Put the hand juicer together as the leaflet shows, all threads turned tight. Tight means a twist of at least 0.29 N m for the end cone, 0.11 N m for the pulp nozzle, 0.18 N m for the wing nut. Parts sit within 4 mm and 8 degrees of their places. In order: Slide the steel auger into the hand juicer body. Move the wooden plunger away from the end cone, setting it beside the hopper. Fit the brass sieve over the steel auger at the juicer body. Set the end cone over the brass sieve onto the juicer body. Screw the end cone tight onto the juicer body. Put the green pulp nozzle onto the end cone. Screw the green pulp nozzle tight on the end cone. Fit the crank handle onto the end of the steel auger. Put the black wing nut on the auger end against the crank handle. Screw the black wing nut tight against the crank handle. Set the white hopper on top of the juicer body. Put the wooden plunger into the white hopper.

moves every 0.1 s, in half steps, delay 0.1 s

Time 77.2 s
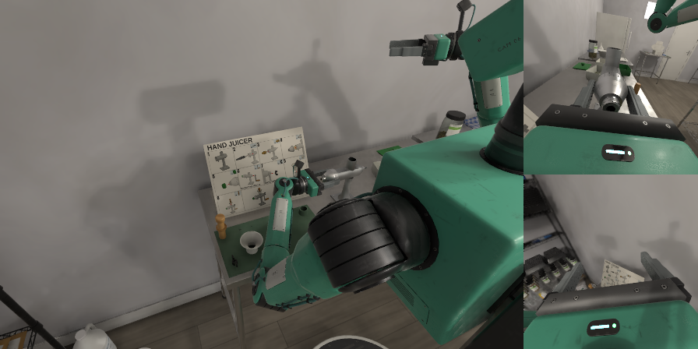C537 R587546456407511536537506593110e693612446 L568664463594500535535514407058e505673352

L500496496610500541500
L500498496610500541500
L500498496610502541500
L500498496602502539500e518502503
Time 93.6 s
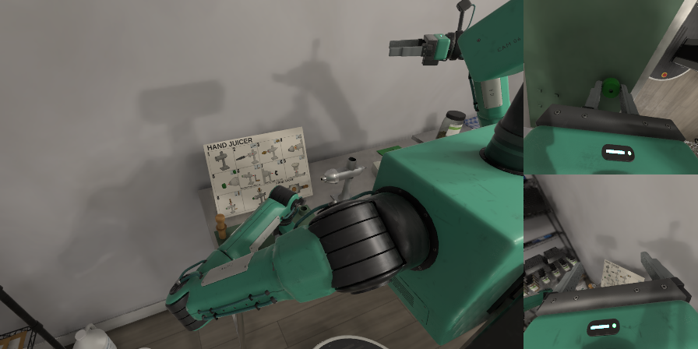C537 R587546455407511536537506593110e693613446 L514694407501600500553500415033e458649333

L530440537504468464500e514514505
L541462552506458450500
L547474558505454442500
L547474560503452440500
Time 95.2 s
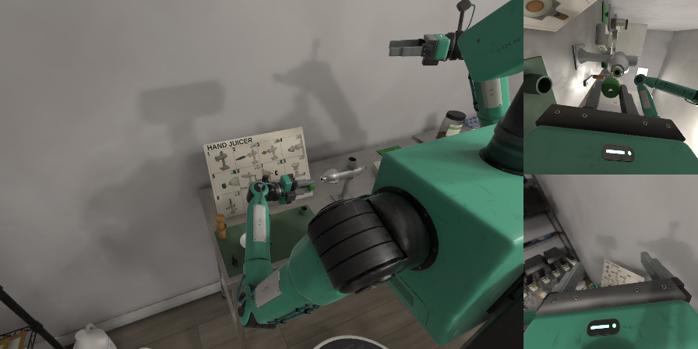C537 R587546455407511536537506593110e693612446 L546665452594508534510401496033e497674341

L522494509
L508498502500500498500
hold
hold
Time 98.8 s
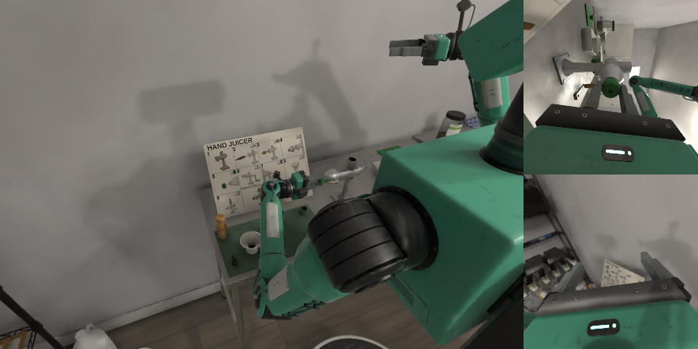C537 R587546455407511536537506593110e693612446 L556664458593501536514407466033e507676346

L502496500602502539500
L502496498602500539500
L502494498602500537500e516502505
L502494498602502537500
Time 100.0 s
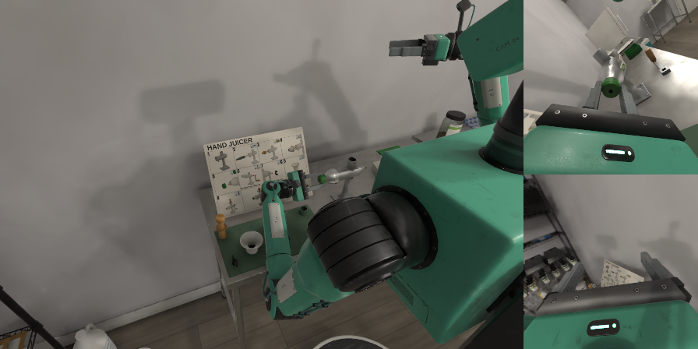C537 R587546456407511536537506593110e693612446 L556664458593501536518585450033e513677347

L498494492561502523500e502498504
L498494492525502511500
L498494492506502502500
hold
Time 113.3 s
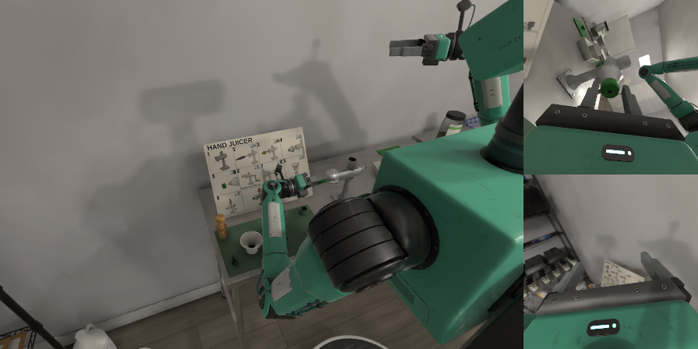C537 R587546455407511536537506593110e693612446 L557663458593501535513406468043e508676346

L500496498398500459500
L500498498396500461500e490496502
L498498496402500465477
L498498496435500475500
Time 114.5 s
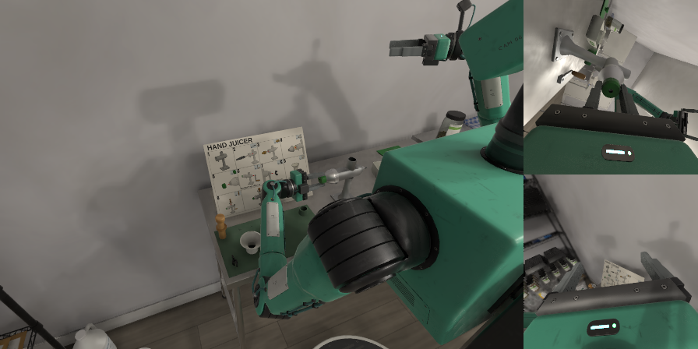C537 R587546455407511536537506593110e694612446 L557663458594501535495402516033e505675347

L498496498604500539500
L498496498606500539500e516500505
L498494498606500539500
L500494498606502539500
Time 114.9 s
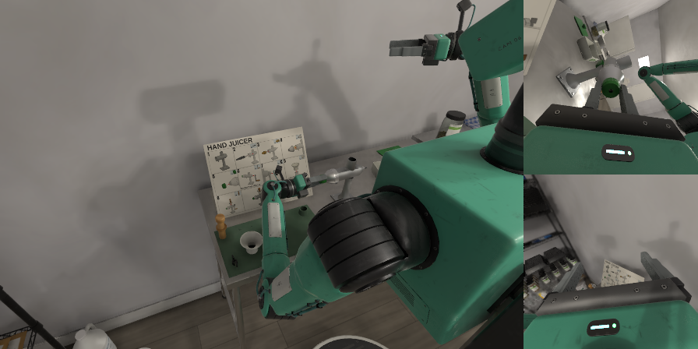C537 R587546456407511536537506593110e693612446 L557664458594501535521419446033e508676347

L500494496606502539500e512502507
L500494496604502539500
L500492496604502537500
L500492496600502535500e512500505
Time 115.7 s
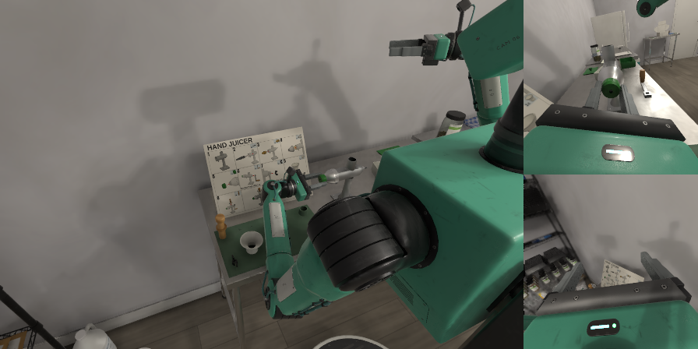C537 R587546456407511536537506593110e693612446 L557664458593502536533538413033e513677347

L500496494528502509500
L500496494518502505500
L500496494512502503500
L500498494512502503500
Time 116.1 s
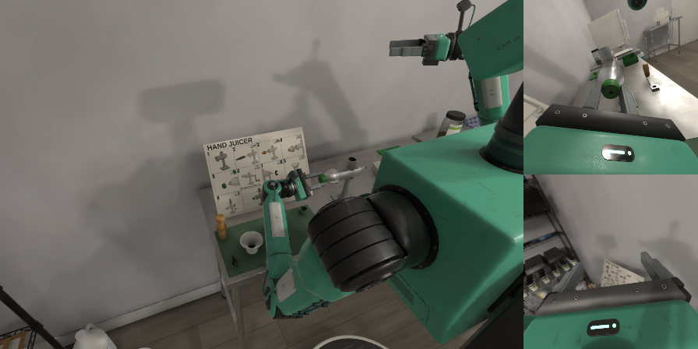C537 R587546456407511536537506593110e693612446 L557663458593501536529554421033e513677347

L500498496512500503500
L500498496512500505500
L500498496498500498500
hold
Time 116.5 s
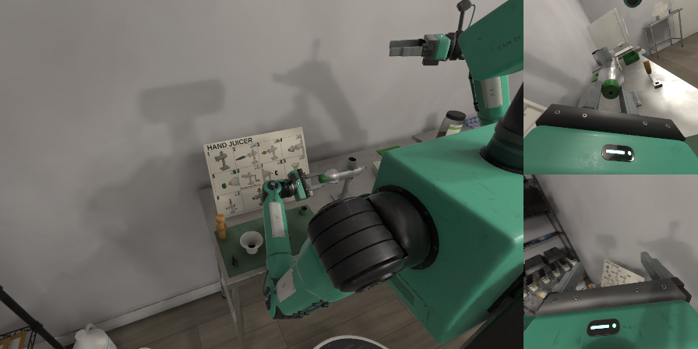C537 R587546455407511536537506593110e693612446 L557663458593501536528561426033e513677347

hold
hold
hold
L498500496510500504500
L498500496520502507500
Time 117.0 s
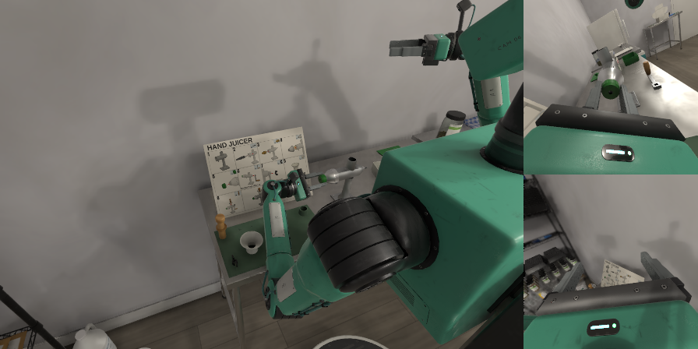C537 R587546455407511536537506593110e694612446 L557663458594501535528559424033e513676347

L498500496526502509500
L498500496527500511500
L498500496518500507500
hold
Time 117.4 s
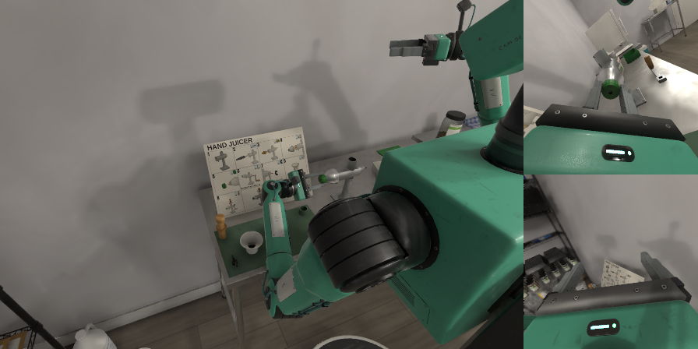C537 R587546455407511536537506593110e694612446 L557663458594500535524572435033e513676347

hold
R498498496
R494506496500500496500
R486528497500500490500
R478560497499500480500
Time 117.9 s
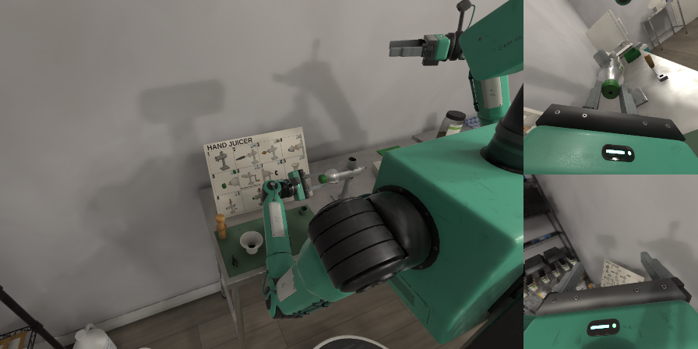C537 R587547456408512536537505593110e693612446 L557663458594500535524573436033e513676347

R470596495498498468500
R466626492500496458500e508508494
R467656484500494450500e510508492
R477680475497490442500e512508491
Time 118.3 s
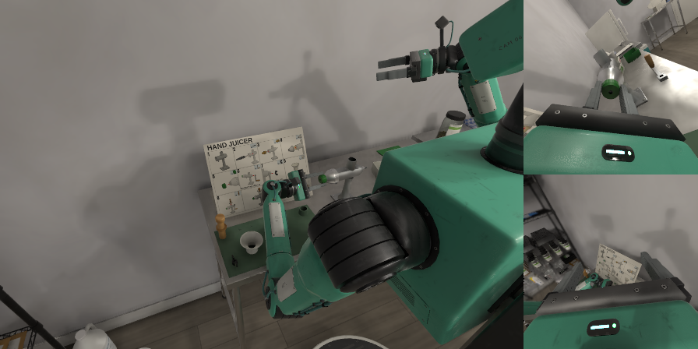C537 R582565455411530535536499593110e694614445 L557663458594500535524573436033e513676347

R492696464497486436500e511510489
R512706451497484432500e511510489
R531704438497480430500e511512489
R551698427495476430500e511510489
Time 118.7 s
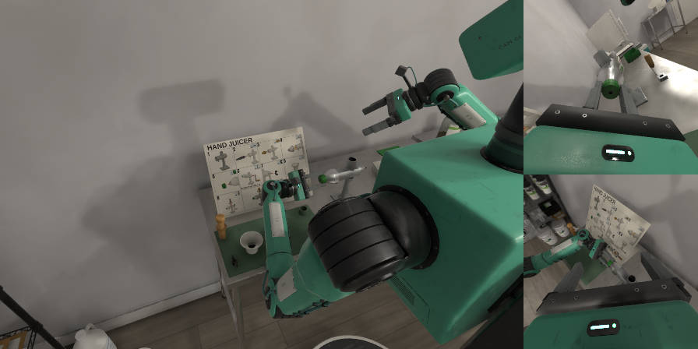C537 R581611447434570525522486597110e698616442 L557663458594500535524573436033e513677347

R566682421493472434500e513510485
R578660418491472438500e513510487
R582634418489472442500e510510492
R582610422489474448500e508506494
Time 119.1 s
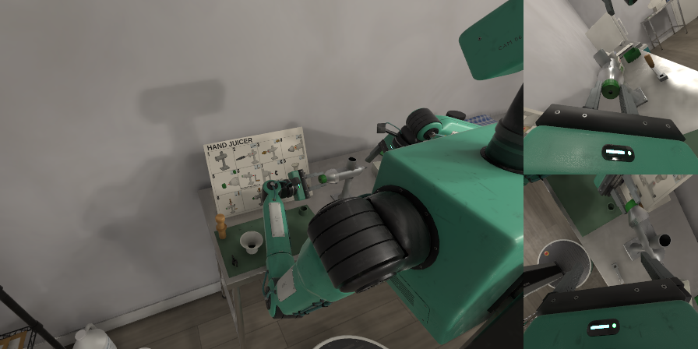C537 R595647431469594511495487599110e701618439 L557663458594500535524573436033e513676347

R579586430490474456500e510506492
R565562443492478466500e508504494
R550542455493484476500e506504494
R531524470495490484500e502502498
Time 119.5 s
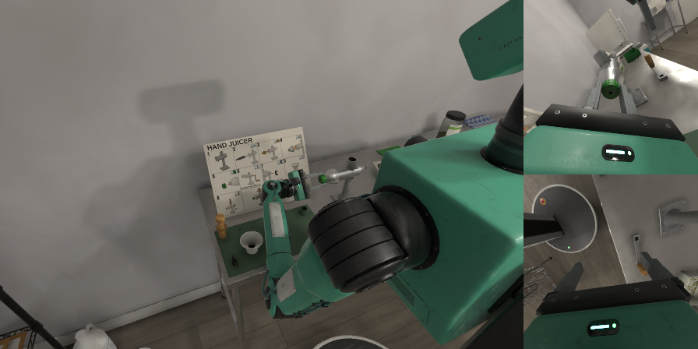C537 R609663419493600502477496597110e702619438 L557663458594500535524573436033e513676347

R513510485
R502500494
hold
hold
hold
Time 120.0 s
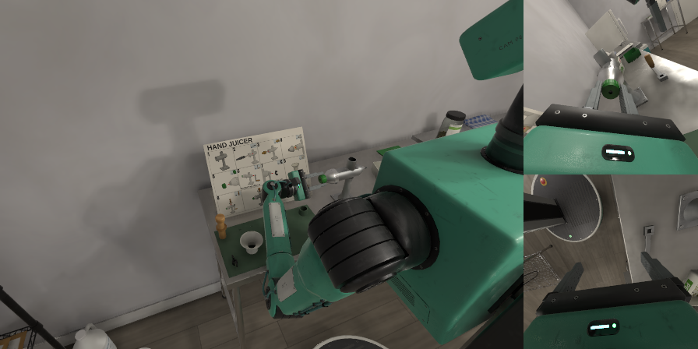C537 R613667415500600500473500596110e703620437 L557663458594500535524573436033e513676347

hold
hold
R496496496
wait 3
R493512516500500500460 L498500496500500500518
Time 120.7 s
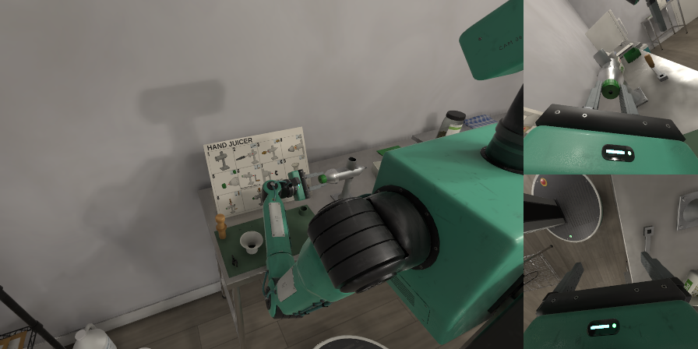C537 R613666415500600500473500596110e702620437 L557663458594500535524573436033e513676347

R484528537500500500460 L494500494
R475544559500500500460 L479500489
R468554576500500500476 L459496482498498500500
R466558584 L426492466488488501500e468506460
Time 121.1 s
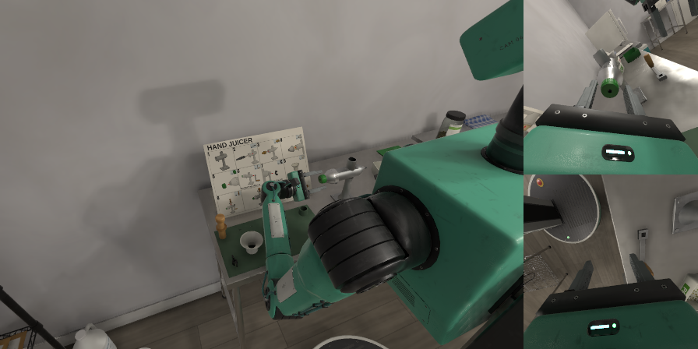C537 R610672422500600499473501596067e701621437 L556663457594500535524573436051e512676347

R468556582 L399484451478478501500e457508432
R471546567 L383480440470470501500e448504414
R478534549 L381478438466466500500e444498411
R487520527502500500500 L381480438464464500500e444492411
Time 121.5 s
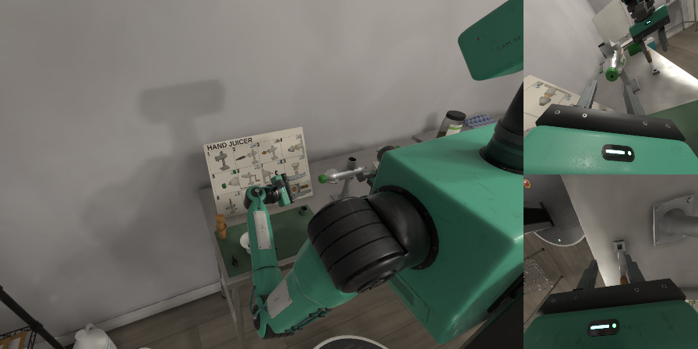C537 R604685440500600499473501596050e695624439 L534661447586509549534562429051e500677329

L381480438464462498500e444486415
R500498500 L381480438466462498500e448480418
L379480438468462498500e450476420
L381480438470462495500e456474426
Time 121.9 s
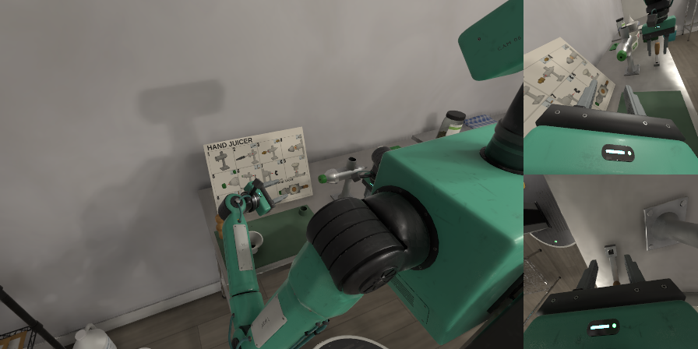C537 R603686443500600500473500596050e695625440 L509657435571523567554543428051e489674311

L379480438472460493500e460472428
L379480436474458493500e467472430
L379480436476456493500e471470435
L379480436476456491500e477472441
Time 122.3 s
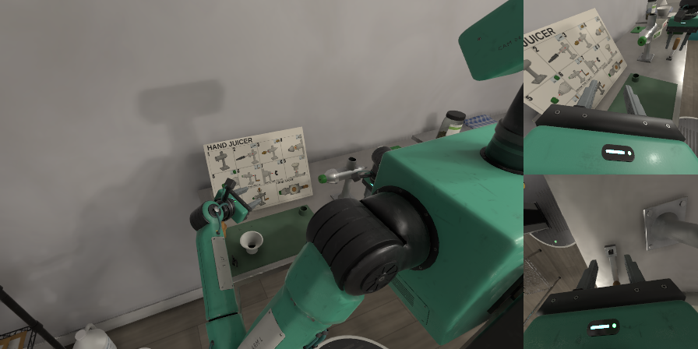C537 R603686443500600500473500596050e695625440 L487653423553534577573529438051e483669299

L379478436480454491500e481472447
L379478436482454491500e486474453
L377480434484452491500e488476459
L377480434486452491500e490480466
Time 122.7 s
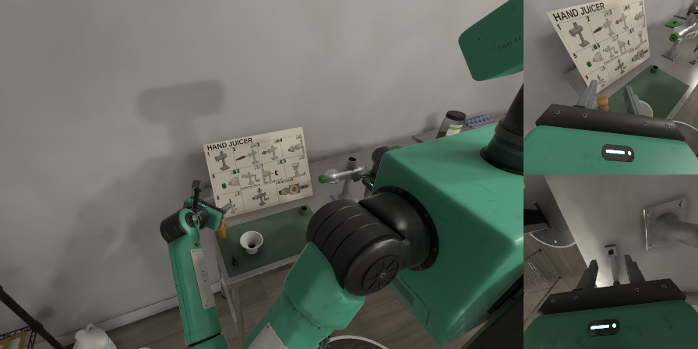C537 R603686443500600500473500596050e695625440 L461649410529545585591516461051e479663287

L377480434488452491500e491482472
L377478432490450491500e491484480
L377478432492450490500e489486487
L376480430492450490500e488486491
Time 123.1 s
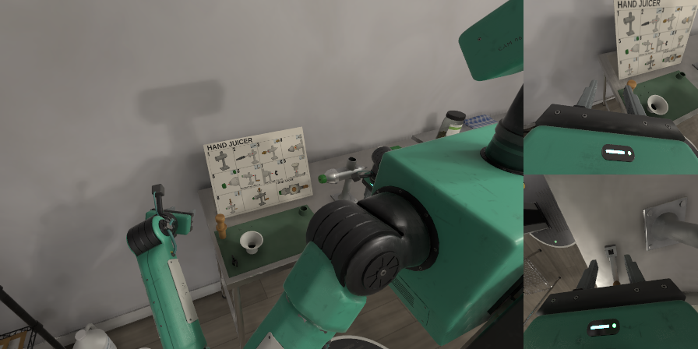C537 R602686443500600500473500596050e695625440 L432644395499552585600506498051e477658279

L381480432494450490500e484486497
L397482441494458492500e484486499
L424488456496468494500
L459494474498482498500
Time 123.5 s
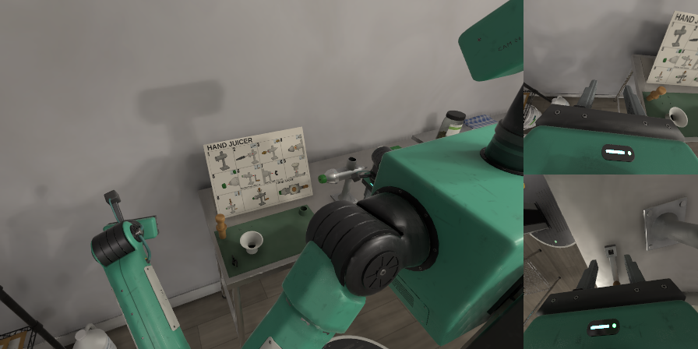C537 R602686443500600500473500596050e695625440 L411640383478556580597501526051e475656278

hold
L500498498498498500500
hold
L502498500500500500500
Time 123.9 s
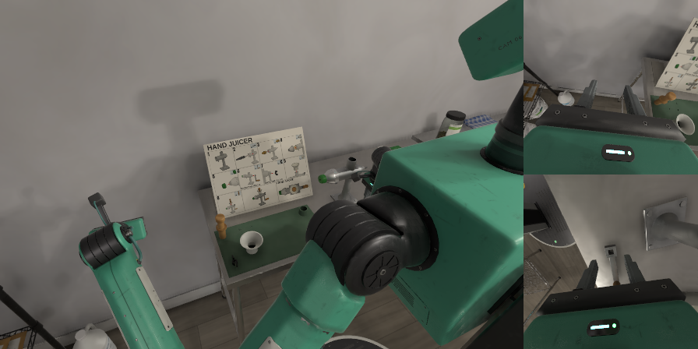C537 R602686443500600500473500596050e695625440 L406639380472558577594500534051e473655278

hold
hold
R504500500 L504498498
R506500500 L506498500
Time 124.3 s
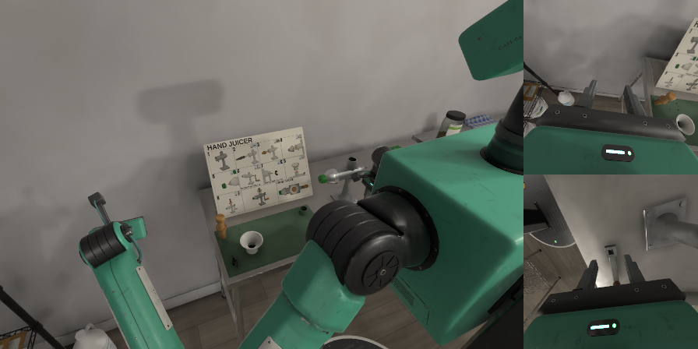C537 R602686443500600500473500596050e695625440 L406640380473558577594500534051e474655278

hold
hold
hold
R502520498500502500500
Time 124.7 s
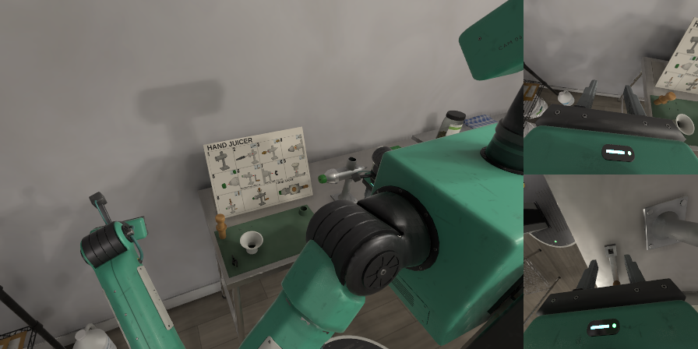C537 R603687443500600500473500596050e695625439 L406640381473558577594500534051e474655278

R502542498
R502550498500502500500
R502544500
R502540500
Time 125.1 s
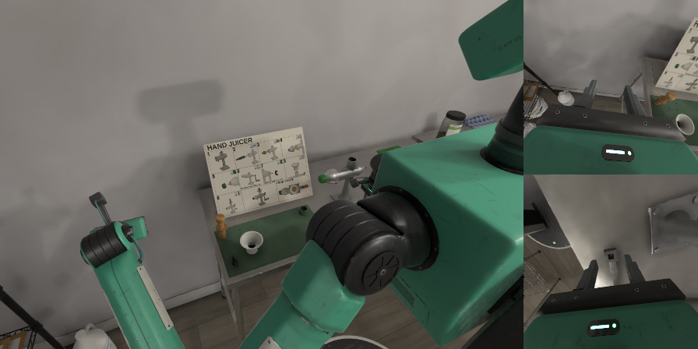C537 R603696443501600500474500597050e695628438 L406640381473558577594500534051e474655278

R502538500
R502526498
R502512500
hold
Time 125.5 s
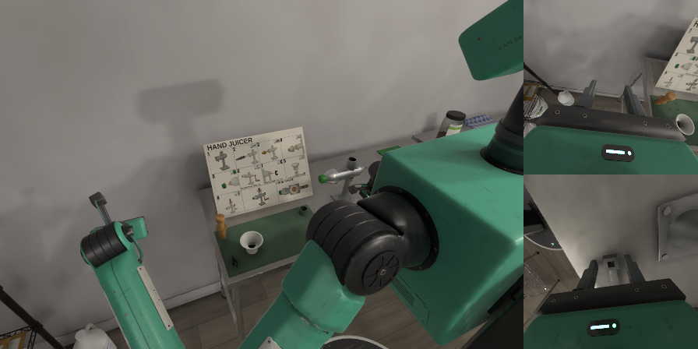C537 R603701443501600500474500597050e694630437 L406640381473558577594500534051e474655278

R502502500502500502462
hold
hold
hold
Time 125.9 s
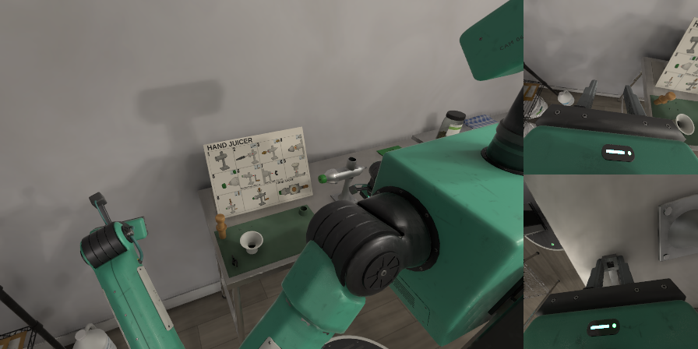C537 R603701442500600500474500597026e694630437 L406640380473558577594500534051e474655278

hold
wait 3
R500484502
R502464502
R502436500
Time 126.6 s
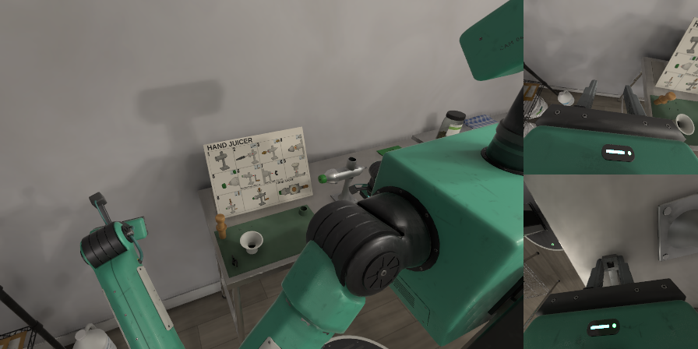C537 R603700442500600500474500597026e694630437 L406640381473558577594500534051e474655278

R504418500498502502500
R504406510491506514500
R507402524483512529500
R512402535476518543500
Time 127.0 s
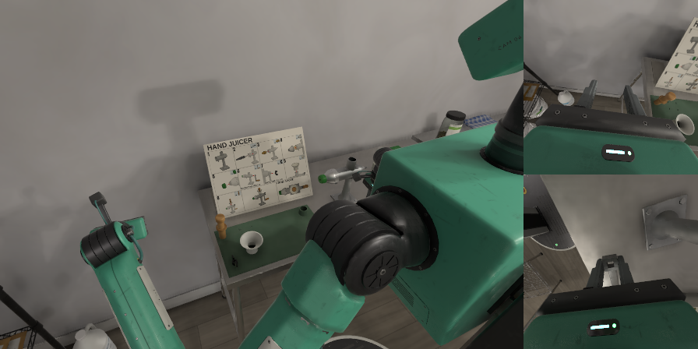C537 R603685444496600498476501597026e698624438 L406640381473558577594500534051e474655278

R514406543473520553500
R514418547469522556500
R512430549467520556500
R511446552465520554500
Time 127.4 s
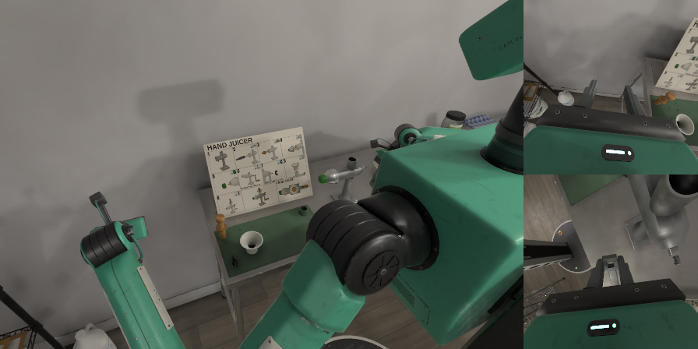C537 R605666452461590483488513598026e714614430 L406639381473558577594500534051e474655278

R513460551463518554500
R515476551461516554500
R517488551459514552500
R516504549459512552500
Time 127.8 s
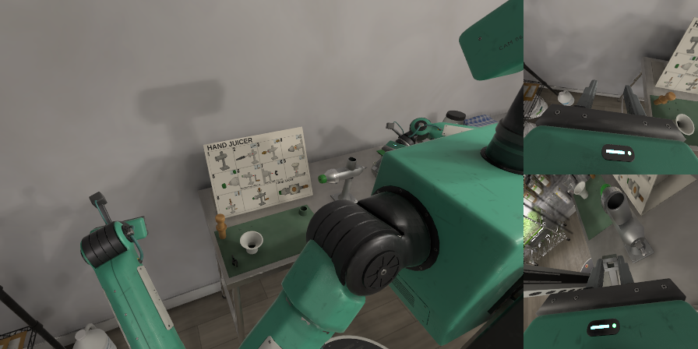C537 R608658463427562470491535593026e721614423 L406640381473558577594500534051e474655278

R518516549456510550500
R519528551456508550500e452576504
R516532549458506548500
R499524530470504534500
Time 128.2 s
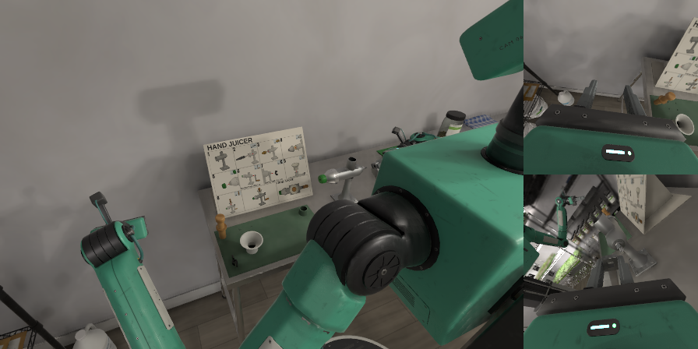C537 R612662476408516464479559578026e712631422 L406640381473558577594500534051e474656278

R484512507483502519500
R484500495
hold
hold
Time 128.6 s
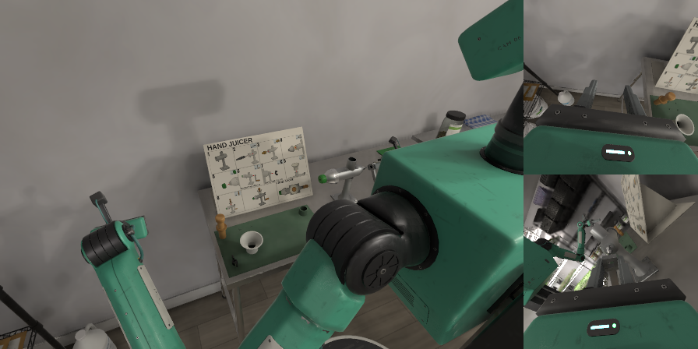C537 R610665478407500464473564572026e707636422 L406640381473558577594500534051e474656278

hold
R492496496500498498500
R486494495502498498500
R482492493504498496500
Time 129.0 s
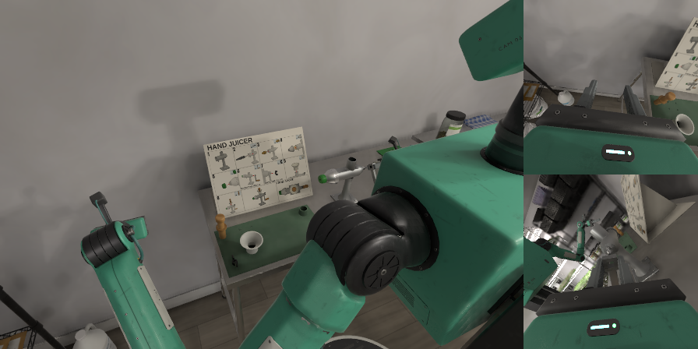C537 R609665478407501464473564572026e707636423 L406640381473558577594500534051e474656278

R484492493504498496500
R490494496
hold
hold
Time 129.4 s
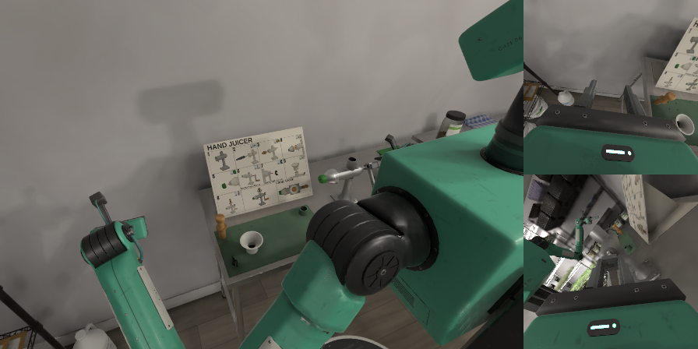C537 R606664478407504463473563573026e706635424 L406640381473558577594500534051e474656278

hold
R498498496
R494498494
R492498492504498502500
R490498493512498505500
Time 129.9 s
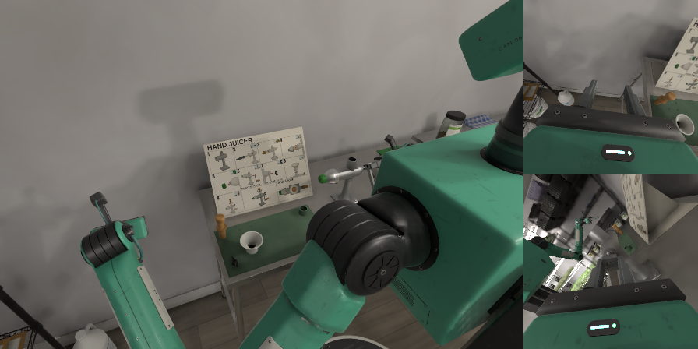C537 R606664477407504463473563573026e706636424 L406640381473558577594500534051e474656278

R490496494522500509500
R492498494531500511500
R494498496535500512500
R496498496535500514500
